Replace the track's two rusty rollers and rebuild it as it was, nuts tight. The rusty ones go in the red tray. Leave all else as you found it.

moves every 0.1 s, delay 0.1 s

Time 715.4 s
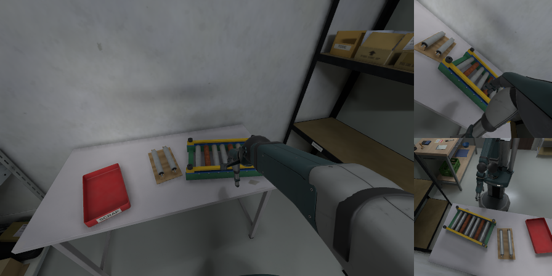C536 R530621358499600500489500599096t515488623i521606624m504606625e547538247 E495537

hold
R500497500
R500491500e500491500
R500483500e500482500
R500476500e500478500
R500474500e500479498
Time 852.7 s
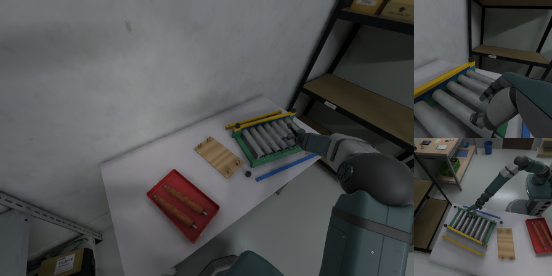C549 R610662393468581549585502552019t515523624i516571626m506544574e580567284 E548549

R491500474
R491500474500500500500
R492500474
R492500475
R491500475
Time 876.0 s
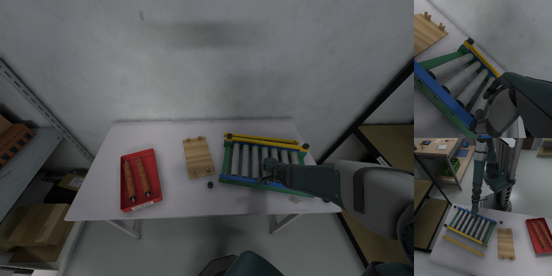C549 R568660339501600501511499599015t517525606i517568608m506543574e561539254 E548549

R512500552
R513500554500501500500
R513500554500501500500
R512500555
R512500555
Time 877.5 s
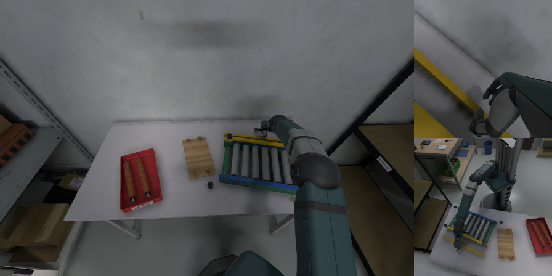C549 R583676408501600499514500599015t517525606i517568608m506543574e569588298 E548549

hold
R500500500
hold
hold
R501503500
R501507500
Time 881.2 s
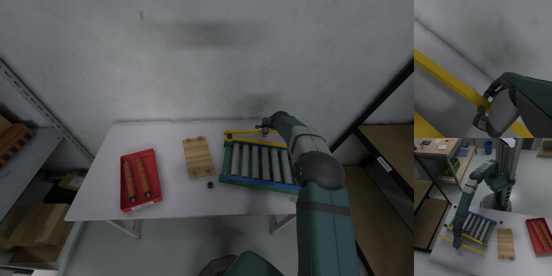C549 R583667408502600500514499599004t517533606i519559607m506544563e569585297 E548549

R499454491
R498461483
R497469476500501501500
R495478468
R494486461
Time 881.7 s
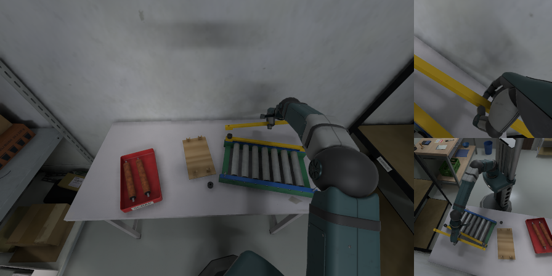C549 R582646400501600501515499599004t517533606i519559607m506544563e568569289 E548549

R493492456500501500500
R493496452501501500500
R493499450
R493500448500501500500
R492500446500501501500
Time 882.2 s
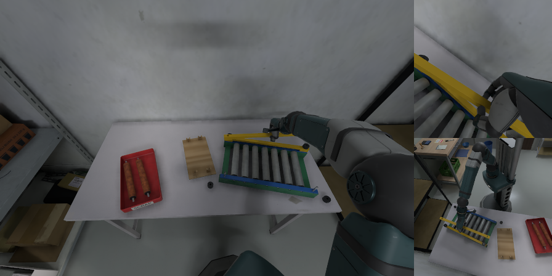C549 R579644375501600503516497599004t517533606i519559607m506544563e565550271 E548549

R492500446500501501500t504519489i504481488m500501499
R492500446500501501500
R492500448
R493501452500501500500
R494504458
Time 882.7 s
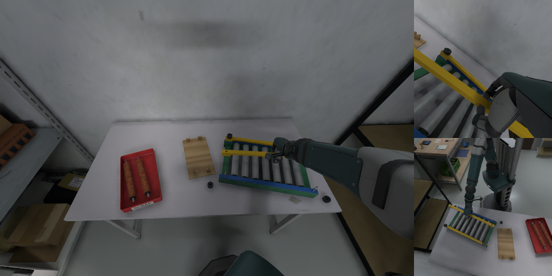C549 R575644347500600504518496598004t518533606i518559607m506545562e562538250 E548549

R495509466
R496516475
R498521483500501500500
R499522491
R500519496
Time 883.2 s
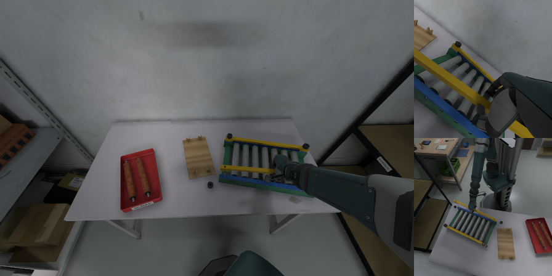C549 R573651333500600505519495598004t518533606i518559607m506545562e560535242 E548549

R500513499499500500500
R500507500
hold
hold
hold
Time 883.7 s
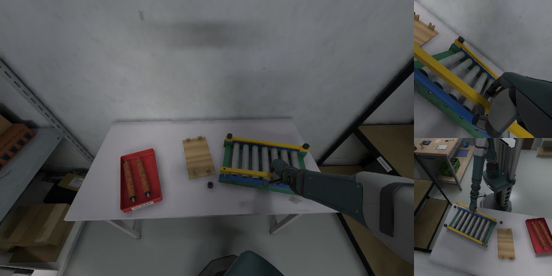C549 R573656332500600504519496598004t518533606i518559607m506545562e561537246 E548549

R500498500
hold
R500497500
R500497500
hold
hold
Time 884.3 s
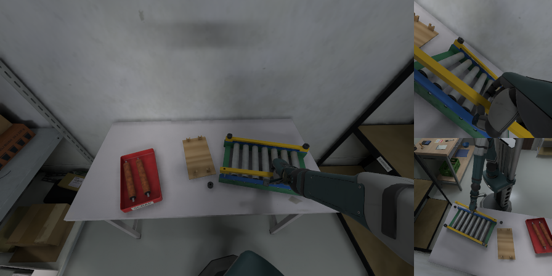C549 R573655332500600504519496598004t518533606i518559607m506545562e561536245 E548549

hold
R500499500
R500498500
R500497500
R501497500
hold
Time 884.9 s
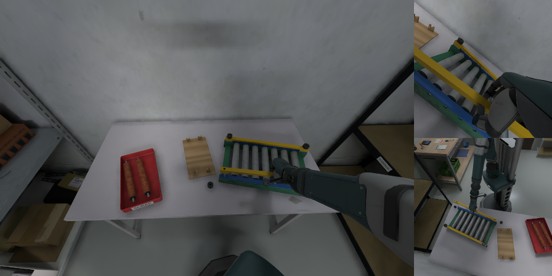C549 R573654332500600504519496598004t518533606i518559607m506545562e561536245 E548549

R500499500
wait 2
R501502500
R501506502499499500500
R502511505497498499500
R503513507497498499500
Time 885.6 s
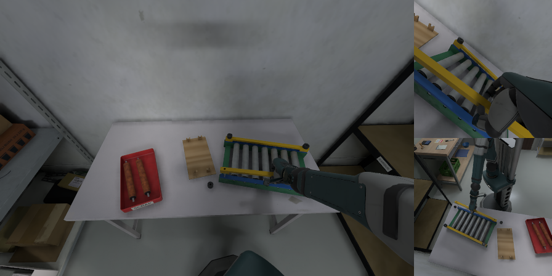C549 R573655333500600504519496598004t518533606i518559607m506545562e561536246 E548549

R505511512498499499500
R506507517
R507506519
R507507518
R506510514500500499500
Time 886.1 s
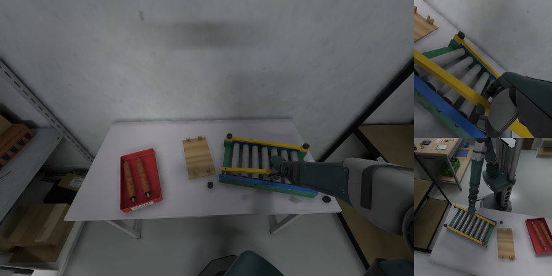C549 R575660340502600500517499599004t518533606i518559607m506545562e563540255 E548549

R504514509
R503516505
R502517502500500500500
R501515501
R500512501
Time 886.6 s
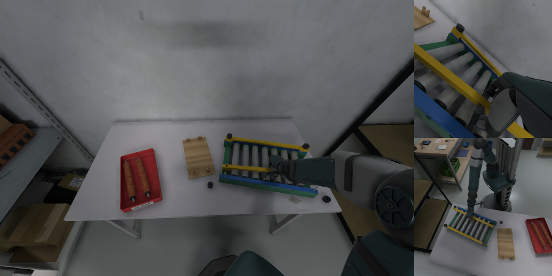C549 R578668344502600500517500599004t518533606i518559607m506545562e565545263 E548549

R500509500
R501507499
hold
Rt501515492i503485492
Rt500505498i501494498
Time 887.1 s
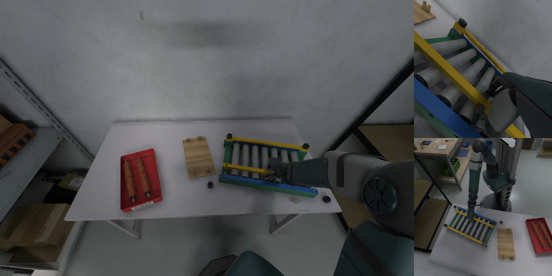C549 R578672345502600500517499599004t518533606i518559607m506545562e566547267 E548549

Rt500499500i500501500
R501502500t500496501i500503500
Rt500495501i500504500
Rt499492501i499508500m500499505
Rt498492501i498509500m500498507
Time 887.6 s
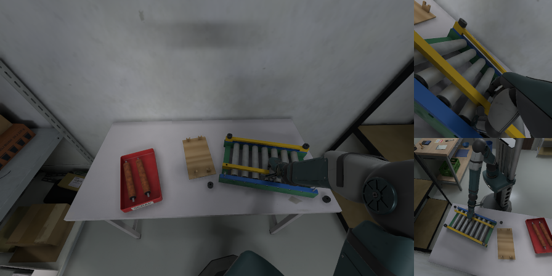C549 R578672345502600500517499599008t518530606i518562607m506545562e566547267 E548549

Rt498493501i498508501m500499508
R500501499t499495500m500500506
Rt500501499i500499500m500500505
Rt501509498i501492498m500500501
Rt502516495i503486495m500500497
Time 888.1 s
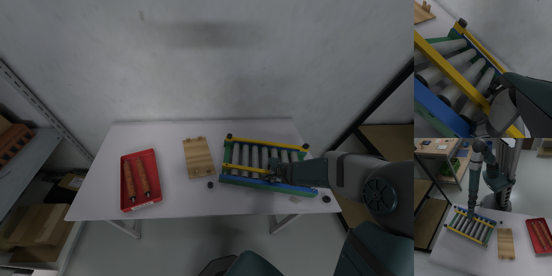C549 R578672345502600500517499599020t516522606i517570607m506543573e566547267 E548549

Rt502519494i503484493
Rt500494502i499506503m500500502
R499499500t499492502i498508503m500500504
R497499500500501501500t500491502i498509503
R496499500500501502500t500496501
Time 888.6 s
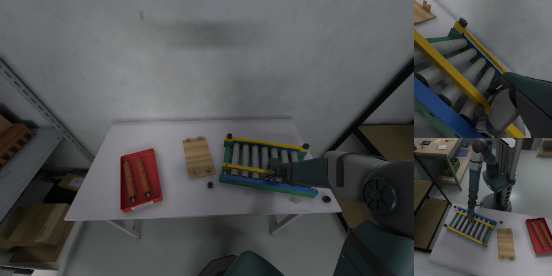C549 R577672344502600500517500599012t517528606i518566606m506543573e566547267 E548549

R496499500500501502500t500500501i499504502
R498500500500501501500t500501500
hold
hold
Rt500505500i500496501
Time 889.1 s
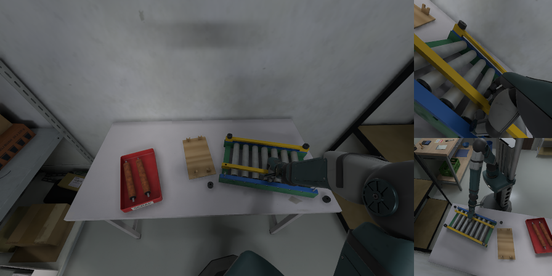C549 R576672344500600500519500598017t517525607i517571608m506543574e565547266 E548549

Ri500495500
Ri501494500
Ri501494500
Ri501495500
Rt500501500i500495500
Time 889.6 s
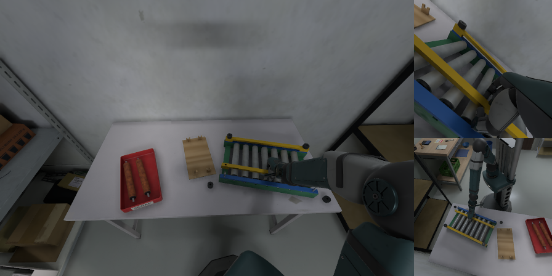C549 R576672344500600500519500598009t517530607i518563608m506543574e565547266 E548549

Rt500502500i500495500
Ri499500500
Rt501506497i501494497m500500499
Rt502514492i503487492m500500497
Rt502519489i504481488
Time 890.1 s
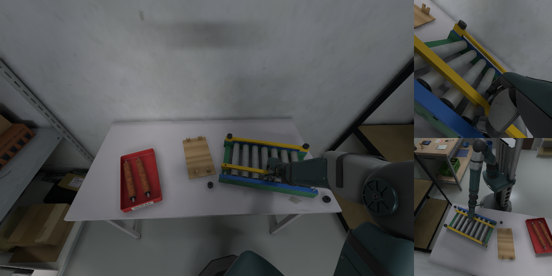C549 R576672344500600500519500598006t518531606i518560608m506543573e565547266 E548549

Rm500500497
Rt502520489i503480488m500500497
Rm500500497
Ri504480487m500500497
R500500500
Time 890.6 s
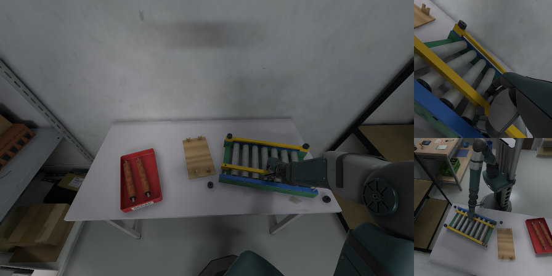C549 R576672344500600500519500598005t518532607i518560608m506544568e565547266 E548549

R500498500m500500497
R500494500
R501487500m500500497
R501481500
R500477500
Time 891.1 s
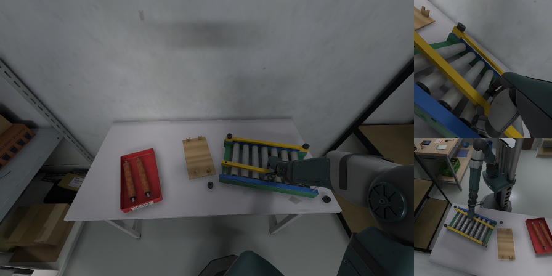C549 R576668344500600500519500598005t518532607i518560608m507544564e565545264 E548549

R500475499m500501499
R499477496
R499480492
R498487486
R498493481
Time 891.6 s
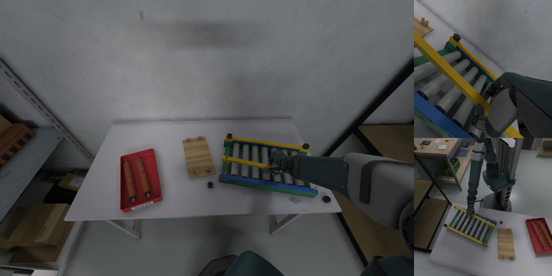C549 R576657342500600500519500598006t518532607i518560608m506545563e563540255 E548549

R498497480
R498500482
R498501486500500500500
R499500491
R499500496
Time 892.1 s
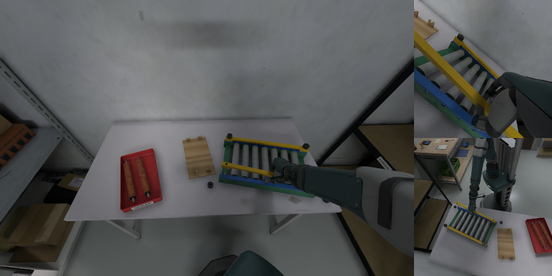C549 R575656333500600500519499598006t518532607i518560608m506545563e562537248 E548549

hold
R500500500
hold
hold
R500499500500499499500
hold
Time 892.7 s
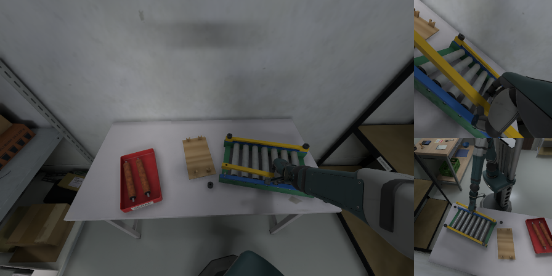C549 R574656332501600500519500598006t518532607i518560608m506545563e562537247 E548549

R499500500499498499500
R499500500499497498500
R499500500499496498500
R500500500499497498500
R500500500499498499500
